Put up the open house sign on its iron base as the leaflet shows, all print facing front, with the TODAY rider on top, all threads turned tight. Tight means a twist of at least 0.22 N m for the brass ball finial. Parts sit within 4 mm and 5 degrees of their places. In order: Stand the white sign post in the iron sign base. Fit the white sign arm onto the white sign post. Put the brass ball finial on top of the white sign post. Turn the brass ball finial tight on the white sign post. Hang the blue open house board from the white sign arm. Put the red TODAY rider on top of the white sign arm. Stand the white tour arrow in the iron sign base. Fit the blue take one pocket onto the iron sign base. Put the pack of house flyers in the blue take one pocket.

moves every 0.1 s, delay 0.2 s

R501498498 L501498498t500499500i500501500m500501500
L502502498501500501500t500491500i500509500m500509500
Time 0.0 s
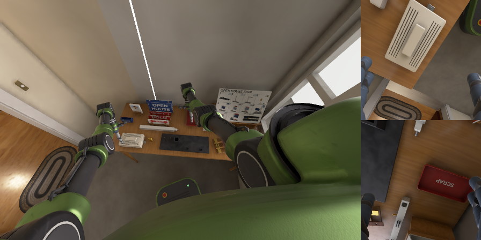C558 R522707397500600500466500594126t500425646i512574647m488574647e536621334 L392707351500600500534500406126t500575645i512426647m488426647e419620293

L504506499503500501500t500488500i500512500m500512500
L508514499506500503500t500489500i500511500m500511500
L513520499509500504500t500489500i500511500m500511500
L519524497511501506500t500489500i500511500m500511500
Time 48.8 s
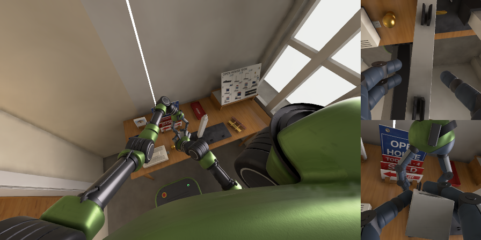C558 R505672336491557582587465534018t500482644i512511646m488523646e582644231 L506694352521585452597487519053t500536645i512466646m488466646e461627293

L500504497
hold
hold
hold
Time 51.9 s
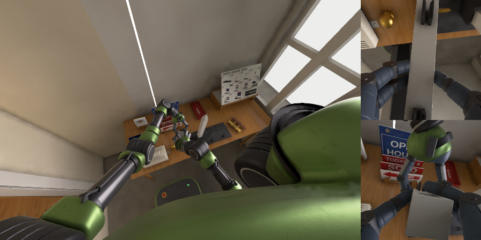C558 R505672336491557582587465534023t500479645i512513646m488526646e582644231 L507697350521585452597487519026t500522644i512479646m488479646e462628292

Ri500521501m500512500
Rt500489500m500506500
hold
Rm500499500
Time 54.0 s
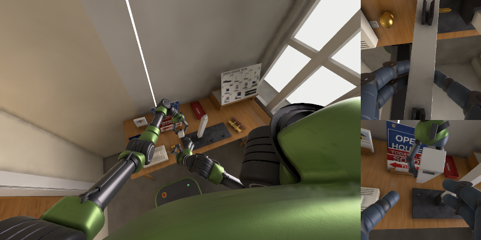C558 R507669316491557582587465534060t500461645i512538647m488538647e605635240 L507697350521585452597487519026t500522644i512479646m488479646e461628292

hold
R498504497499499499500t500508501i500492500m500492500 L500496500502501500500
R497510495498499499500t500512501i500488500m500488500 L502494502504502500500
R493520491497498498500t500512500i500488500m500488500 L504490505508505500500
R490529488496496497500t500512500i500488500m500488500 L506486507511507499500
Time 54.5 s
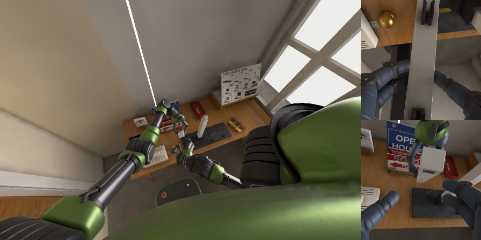C558 R507669316491558581587465535053t500464646i512534647m488535647e605635240 L507696351520586453597487519026t500522644i512479646m488479646e462628292

R486539486495495495500t500503499i500498499m500498499 L508480510515509499500
R483545485494494495500t500512497i500491498m500492498 L509476512518510499500
R481545485494494495500t500505500i500495500m500495500 L510473514519511499500t500476490i500522491m500522491
R483541486495495496500t500503501i500496501m500497501 L511472514520511498500
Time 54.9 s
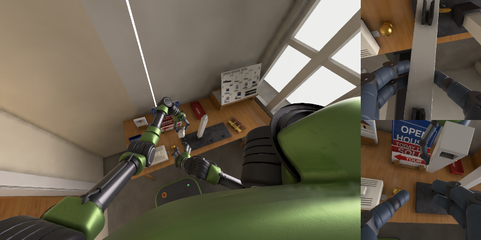C558 R504680313490562578584463540031t500476645i512523646m488524646e604637246 L509692354518591463598485509026t500522644i512479646m488479646e463630289

R486531489496496496500t500500501i500498501m500498501 L511471515520512498500
R490522492t500508497i500493498m500494498 L512470515519512498500
R494512495t500501500i500499500m500498500 L513468516519513498500
Rt500498501 L514466516518513497500
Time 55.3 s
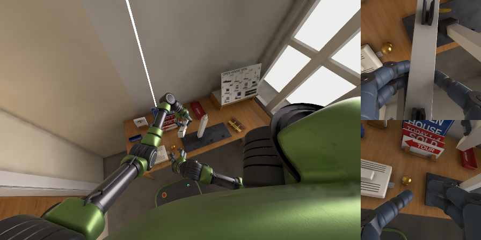C558 R498693309489566574580461547021t500481645i512518647m488519647e600641250 L513683360516597483598483491026t500522644i512479646m488479646e465632287

Rt500496502 L515464516518514497500
L516463516517515496500
L518462516516516496500
L519461515515516496500
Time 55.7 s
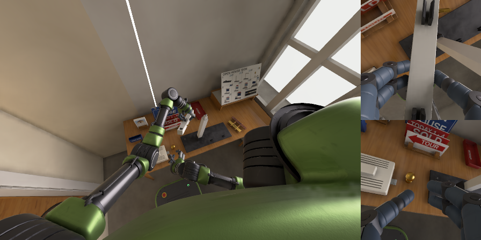C558 R497696308489567573579461548019t500481646i512517647m488518646e600641251 L518672366517598502595484473026t500522644i512479646m488479646e467630288

L522460513514517496500
L525461510514518496500
L530462506513519496500
L534464503512519496500
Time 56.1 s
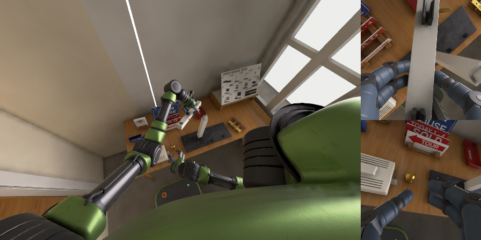C558 R497696308489567573579461548019t500481646i512517647m488518647e600641251 L525659372524596515587486452026t500522644i512479646m488479646e470625292

L539466498511520496500
L543469494511520497500
L547472490511520497500
L550475487510520497500
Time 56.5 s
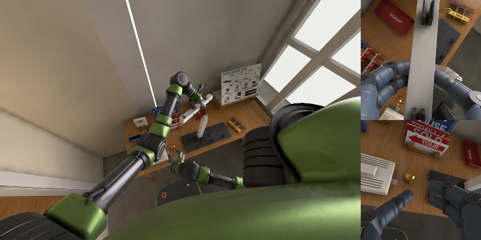C558 R497695308489567573579461548019t500481646i512517647m488518647e599641251 L537647373532592522573491432026t500522644i512479646m488479646e476619296

L548478486509519497500
L543481487508516497500
L533485489506512498500
L523489491505509498500
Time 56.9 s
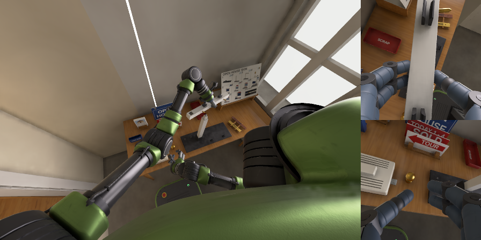C558 R497695308489567573579461548019t500481646i512517647m488518647e599641251 L554639370540588524555498417026t500522644i512479646m488479646e484613297

L512493494
hold
hold
hold
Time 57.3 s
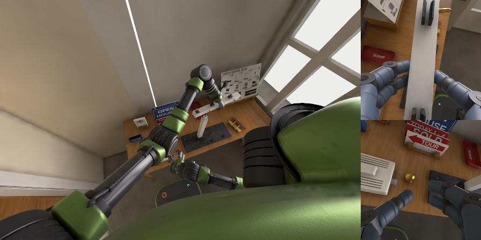C558 R497696308489567573579461548019t500481646i512517647m488518647e599641251 L562636368544586525547501412026t500522644i512479646m488479646e487611297

B500499500
B500492501
B500479503
B499466505
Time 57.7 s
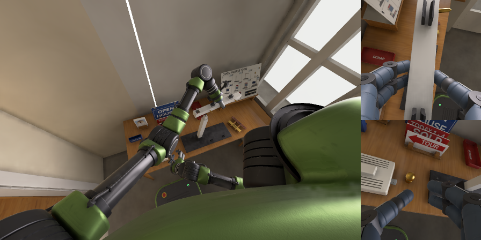C558 R498695308489567573579461548019t500481646i512517647m488518647e600641251 L562636368545586525546501411026t500522644i512479646m488479646e489611297

B499461505
B499464504
L502499499500500501500 B500474503
hold
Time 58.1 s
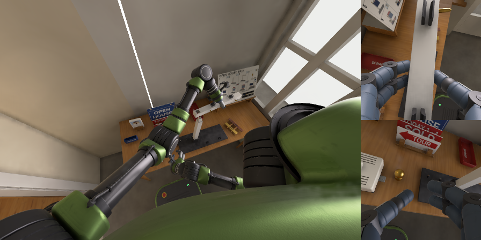C558 R497696308489567573579462548019t500481646i512517647m488518647e598641250 L562636368544586524546501411026t500522644i512479646m488479646e486611296

hold
hold
hold
hold
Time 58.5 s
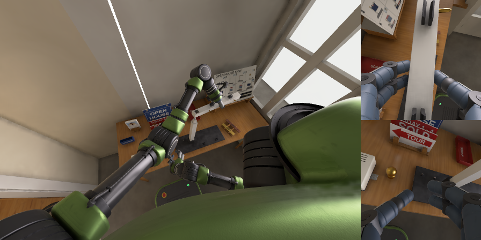C558 R496695308489567573579461548019t500481646i512517647m488518647e599642252 L560636367544586525547501412026t500522644i512479646m488479646e487611296

hold
hold
hold
hold
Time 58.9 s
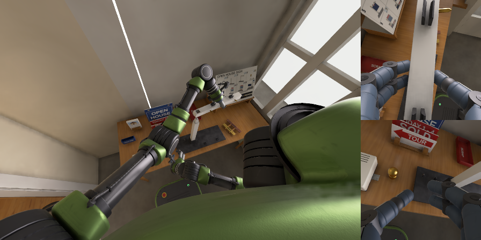C558 R497696308489567573579462548019t500481646i512517647m488518647e599641250 L562636368544586524546502411026t500522644i512479646m488479646e487610297

hold
hold
hold
hold
